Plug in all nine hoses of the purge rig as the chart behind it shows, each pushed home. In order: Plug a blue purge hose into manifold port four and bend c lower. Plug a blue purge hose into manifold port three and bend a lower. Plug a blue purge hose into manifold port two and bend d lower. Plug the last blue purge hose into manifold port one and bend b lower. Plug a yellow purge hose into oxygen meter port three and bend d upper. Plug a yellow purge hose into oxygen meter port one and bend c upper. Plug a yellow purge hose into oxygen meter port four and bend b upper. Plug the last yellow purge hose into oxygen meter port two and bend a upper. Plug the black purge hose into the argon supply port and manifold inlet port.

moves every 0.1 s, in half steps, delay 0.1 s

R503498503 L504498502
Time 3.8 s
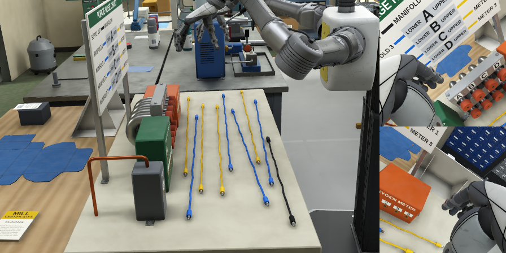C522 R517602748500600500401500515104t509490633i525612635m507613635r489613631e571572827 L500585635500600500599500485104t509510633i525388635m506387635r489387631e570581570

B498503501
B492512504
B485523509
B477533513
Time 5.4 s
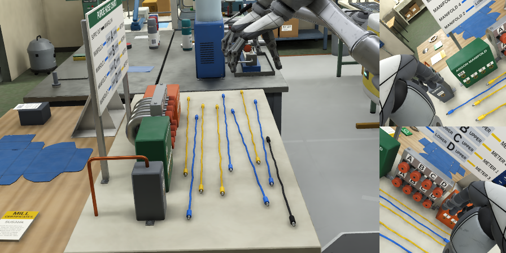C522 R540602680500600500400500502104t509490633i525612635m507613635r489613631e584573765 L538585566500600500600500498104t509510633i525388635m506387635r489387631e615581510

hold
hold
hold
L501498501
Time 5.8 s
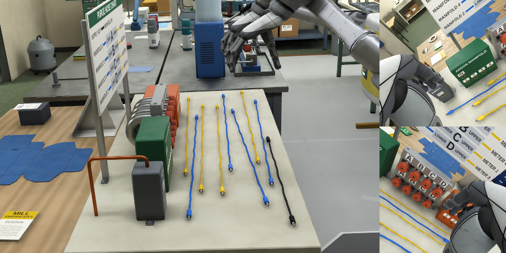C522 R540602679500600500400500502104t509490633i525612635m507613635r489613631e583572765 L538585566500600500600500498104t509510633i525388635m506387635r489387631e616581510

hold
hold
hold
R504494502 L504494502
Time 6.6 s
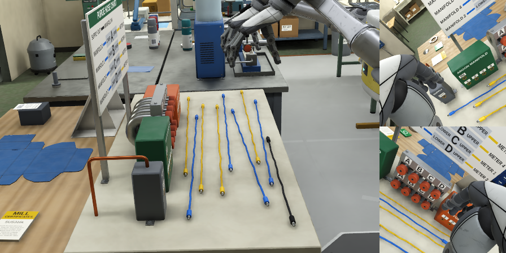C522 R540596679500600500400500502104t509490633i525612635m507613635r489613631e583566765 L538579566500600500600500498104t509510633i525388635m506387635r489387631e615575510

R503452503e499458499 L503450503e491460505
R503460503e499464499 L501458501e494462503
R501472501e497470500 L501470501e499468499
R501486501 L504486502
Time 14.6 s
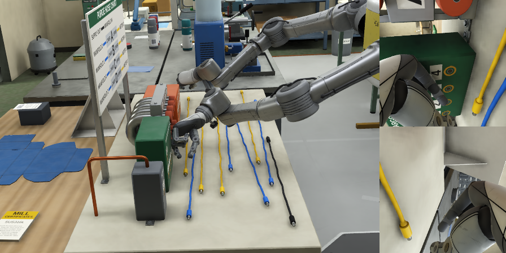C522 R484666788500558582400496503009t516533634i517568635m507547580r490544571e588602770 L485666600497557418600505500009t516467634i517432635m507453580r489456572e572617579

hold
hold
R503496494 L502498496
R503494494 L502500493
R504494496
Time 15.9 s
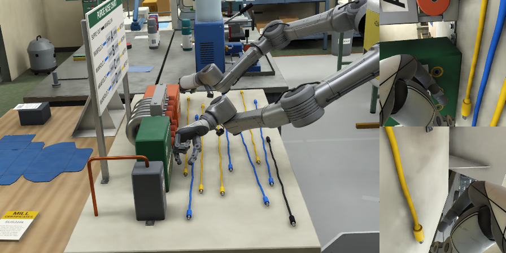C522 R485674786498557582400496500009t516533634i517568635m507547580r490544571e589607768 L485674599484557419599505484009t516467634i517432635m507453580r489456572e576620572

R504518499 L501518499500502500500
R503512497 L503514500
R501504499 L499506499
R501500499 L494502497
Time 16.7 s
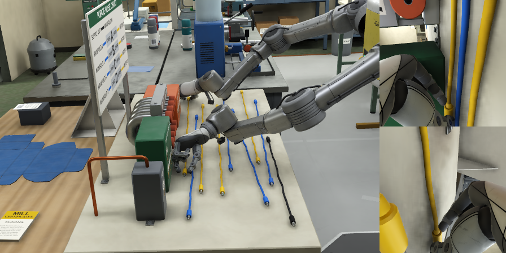C522 R485679786497557582400495500009t516533634i517568635m507547580r490544571e588609766 L484679599483557419598505483009t516467634i517432635m507453580r489456572e576622575

R503502500t501506500i500496500 L502504496t501495500i500504500
Lt501495500i500505500
R501502501t501506500i500496500 L500504494t501494500i500505500
Rt501507499i500496500 Lt501494500i501505500
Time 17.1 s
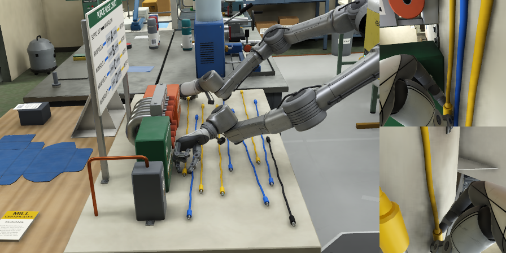C522 R485679786497557582400496500005t516535635i517565635m507547580r490544571e588610766 L484679599483557419598505483005t516465635i517435635m507453580r489456572e576623575

Rt501505499i501496500 Lt500497499i500501499
Rt501513496i501490497m500500499r500500499 Lt501486495i502512495m500500498r500500498
Rt503524491i504480491m500500496r500500497 Lt503475490i504522490m500500496r500500497
Rt504533485i506472485 Lt504467486i506528487r500500497
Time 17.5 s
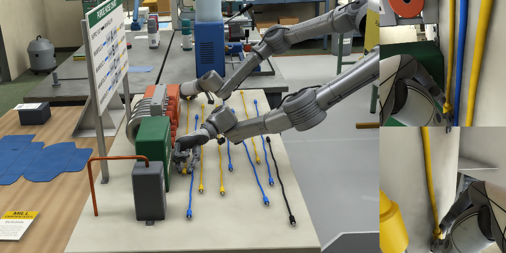C522 R485679786497557582400496500002t516537635i517562635m507547580r490544571e588610766 L484679598483557419598504483002t516464635i517439635m507453579r489456571e576623575

R501496499t504533485i505473486m500500496r500500497 L501496499t504468486i505527487m500500497r500500497
R501488499t504532486i505473487m500500497r500500497 L501488499t504469486m500500497r500500497
R503476497501500501500t504531486m500500497r500500497 L501476499t503472488i505524489m500500497r500500497
R504464496t503524491i504478491m500500497r500500497 L504466502t502481493i503516494m500500497r500500497e492480497
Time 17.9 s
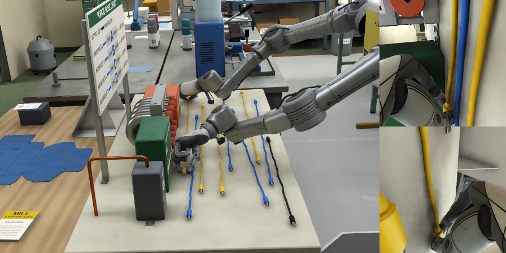C522 R485678786497557582400496500000t517539634i517562635m507548575r490544567e588608767 L483678598483557419598504483001t516462634i517439635m507452575r489456567e576622574

R504458496t501516495i502486495m500500497r500500497 L506460503t501486496i502512496m500500497r500499497
R503462494t501515495i502487495m500500497r500501497 L504462502t501486496m500500497r500499497
R502476496t501515495m500500497r500501497 L501478499t501486496m500500497r500499497
Rt501515495m500500497 Lt501486495m500500497
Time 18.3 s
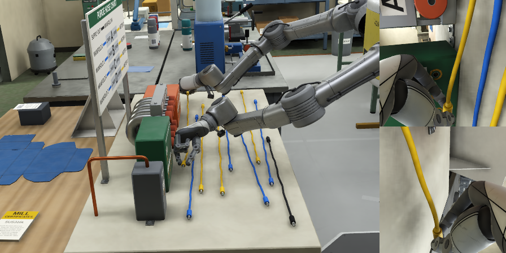C522 R485671785497557582400495500001t516538634i517563635m507548572r490544563e589605769 L484671599483557419598505483002t516463634i517438635m507452572r489455563e575618572

Rt501515495m500500497r499501498 Lt501486495m500500497r500499498
Rt501515495m500501498 Lt501486495m500499497
Rt501515495r500502499 Lt501486495r499498499
R504496496t501515495 L504496496t501486495
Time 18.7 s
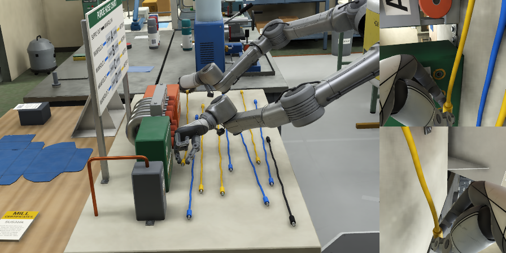C522 R485670785497557582400495500001t517538634i517563635m507548568r489545561e589604769 L483670599483557419598505483002t516463634i517438635m507452568r489454561e575618572

R509492486t501515495r500501500 L507494487500498500500t501486496
R515488475t501515495 L512490475t501486496
R521486461t501515495 L518488461501496499500t501486496
R527486450500502500500t501515495e497492497 L524488450t501486495
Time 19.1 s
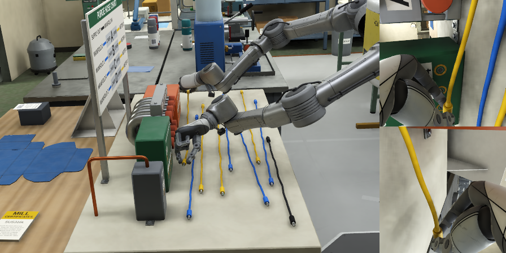C522 R487669782497557582400495500001t517538634i517563635m507549568r489547560e590603771 L485669596484557419599504484002t516463634i517438635m507451567r488453560e576617567

R531488440t501516495i503484495e493494493 L529490440500494500500t501486495
R536490433t501519493i503481493e490500490 L532492432500492500500t501486495
R537494429t502522492i504478491 L533494427500494500500t501486496
R537496429499502499500t502526490i504476489 L532496429500494500500t501486496e523490445
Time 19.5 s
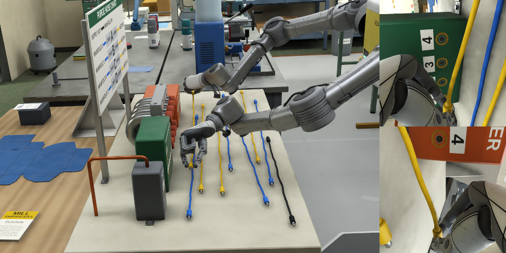C522 R493667770497557582400495500001t516538634i517563635m507549568r489547560e589602771 L491668584488557419599504488002t516463634i517438635m507451567r488453560e579616558

R537498429t503528488i505473487 L532498429500492500500t501486496
R536500430t503531486i503471485 L532498429500492500500t501486495
R536502430501502499500t503531486i502471485 L532502429500494500500t501486495
R536504430t504530487e481514468 L533504430500494500500t501486495
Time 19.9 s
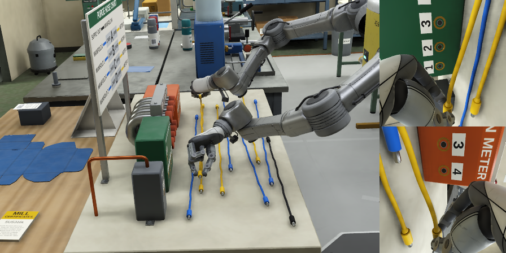C522 R500667755498558582400495501001t517539634i519562635m507549568r489547560e588604769 L497667568491557419600504492002t516463634i517438635m507451567r488453560e585614545

R536512430500504500500t504530487 L532510432500494500500t501486496
R533520436t504530487 L529518437500494500500t501486496e525498468
R524528455t503527489i503474488 L521530455499494499500t501486496e516504485
R515536475t503519493i502481492m500500499r500500499 L513536476t501486496e508514500
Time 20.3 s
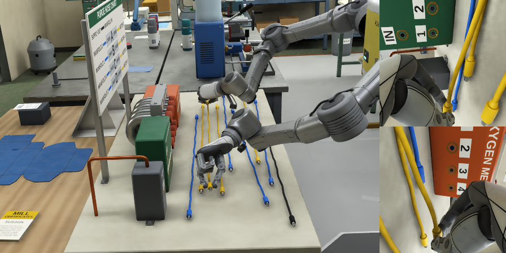C522 R508670739499557582400495502001t517539634i519562635m507549568r489547560e585608763 L504670553495558419600505496002t516463634i517438635m507451567r488453560e593614535

R509534489t502514496i501486495 L507532490t501486495
R506528495 L504526496t501486495
R504520499t502515495 L504518499t501486495
R503512500t502512496i501490496 L503512500t501490497i502510497
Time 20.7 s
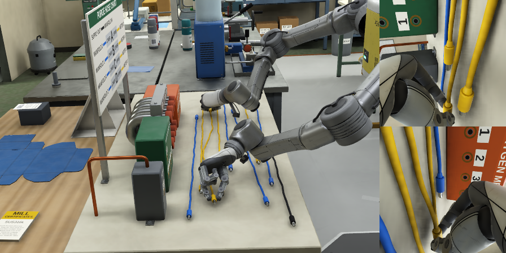C522 R510677736500557582400496503002t516538635i518563635m507549567r489547559e585613759 L506678550496557418600504498002t516463634i517438635m507451567r488453560e594617534

R501506501t500504499i500496499 L501506501t500496499i500503499
Rt500499500i501500500 Lt500501500i500499500
Ri501500500
Rt500499500i500500499 Lt500501500
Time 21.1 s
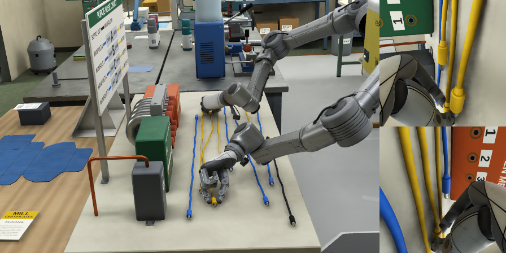C522 R510679736499557582400495503003t516537635i518564636m507549567r489547559e585615758 L506679549496557418600504498003t516463634i517437635m507451567r488453560e594618535

R503502500t500498500i499500500 L504502502t500501500i500500499
Rt499496500i499503500 Lt499504500i499497500
Rt499494500i500504500 Li499497500
Rt499494500 Lt499505500
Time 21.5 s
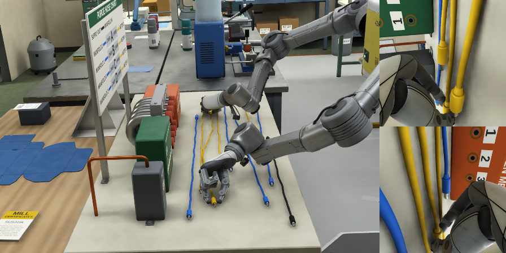C522 R510679736500557582400495503005t516536634i517566636m507549567r489547559e585615758 L506679550496557418600504498006t516465634i517434635m507451567r488453560e594618535

Rt499494500i500501500 Lt499505501
Rt499495500i500499500
R504498502t499495501 L501500501t499504501i500501500
R513486507 L501488504
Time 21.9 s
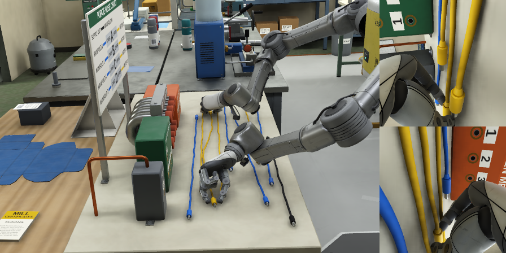C522 R510679736500557582400496503010t516532634i517568635m507549567r489547559e585615758 L506679550496557418600504498009t516467634i516433635m507451567r488453560e594618535

R522472512 L500472508
R535454519t500502500m500499504r500498504 L498454513t500499500i500499500m500500502r500502503
R546442525t500504499i499500500m500499506r500498505e517464544 L497442517t500498500m500502507r500501505e484474501
R557436531i499501500r500499506e521458552 L494434522m500501505r501501506e480470505
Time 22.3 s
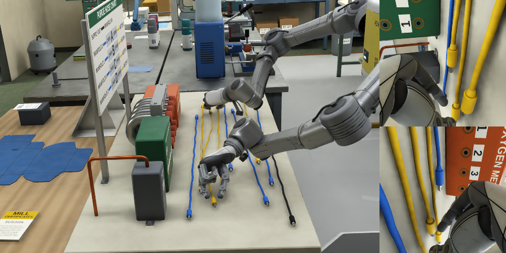C522 R514674738499557582400495502013t515528635i518567635m507548568r489546560e588612764 L505674551496557418600504498011t515470634i517433635m507451567r488453561e594616535

R565434537t500503500m500497505r500499506 L492432527t500498500m500501508r501501506e479472509
R574440543m499500507r500499506 L489440529r500501505
R581452545t500501500m499500506r500499505 L489452532m500500506r500502504
R586470548 L489470535m500500502r500501503
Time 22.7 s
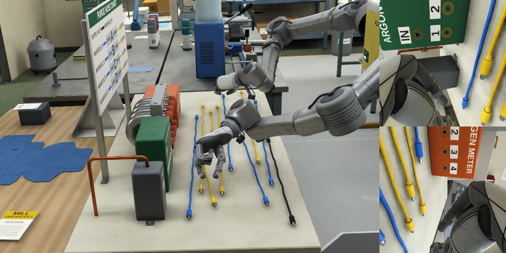C522 R528660746499558582400495502009t516532635i517569635m507546575r489544568e595603777 L503661557496557418600504498009t516467634i517432636m507453576r489455568e590609535

R591490549m500500502e555480553 L488488534m499500502
R592506551e557486545 L488506534
R588518549e560494543 L489518532m500500502
R577528543e553502533 L491526528501500501500m500500501
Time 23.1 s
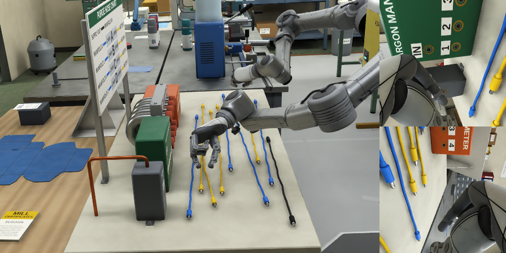C522 R547657756499558582400495502009t516533634i517569635m507546580r489544571e608598790 L500658564496557418600504498008t516467634i517432636m506453579r489456571e586610541

R561532533e539502524 L494530522
R545530521 L495530515
R528526512 L498526510
R514514506 L500514503
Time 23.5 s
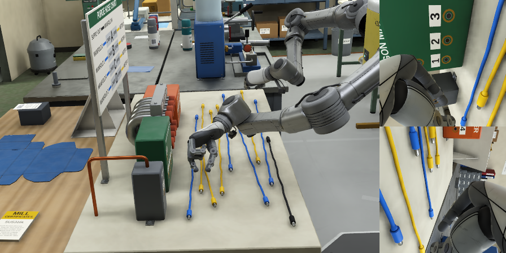C522 R561665764499557582400495502009t516533634i517569635m507546580r489544571e619599796 L498665570496558418600504498008t516467634i517432636m507453580r489456571e583614548

hold
hold
hold
R502506496 L501506499
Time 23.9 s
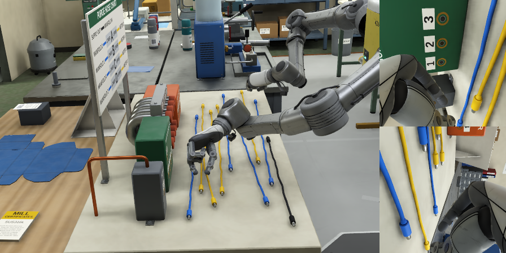C522 R562666765499557582400495503009t516533634i517569635m507546580r489544571e619599796 L498666570496558418600504498008t516467634i517432636m507453580r489456571e583615548

R502516493500502500500 L500516500500502500500
R502526490 L500526500500504500500
R502532487500504500500 L500532500499504501500
R503534492 L501536499
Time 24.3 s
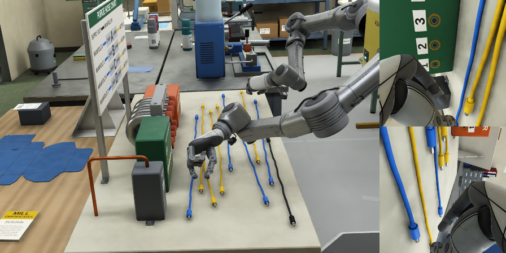C522 R562672763501557582400496505009t516533634i517569635m507546580r489544571e617604794 L497672570494557418600504496008t516467634i517432636m507453580r489456571e584618549

R502534496 L501534499e500512514
R501530499 L503528500
R503522500 L501522499
R503514500 L503516497
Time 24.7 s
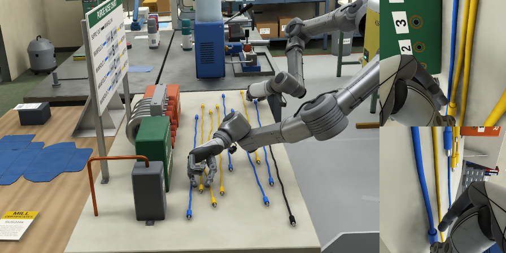C522 R562678763502557582400496505009t516533634i517569635m507546580r489544571e617609792 L497679570494557418600505496008t516467634i517432636m507453580r489456571e584620551

R501508499t500502500i500498500 L503510497t500498500i500502500
R503504500t501505500i500495500 Lt501494500i500505500
R501504501
Rt501505500i501495500 L500506497t501494500i500505500
